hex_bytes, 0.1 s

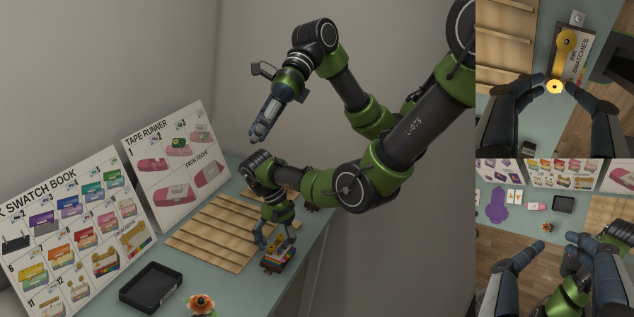R 79 405 900, -42 90 -14, 16 22 96, 31, tips 0 -24 145, 12 24 147, -12 23 147. L 167 794 1037, -2 100 0, 94 2 -34, 31, tips 0 25 145, 12 -24 146, -12 -23 147. Base. Camera 1675, 4 46 89, 100 -9 0

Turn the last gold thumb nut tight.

800800800800800800C128008008008008008008008008008008008007F27F853EC10800800800800800800800800800800800800
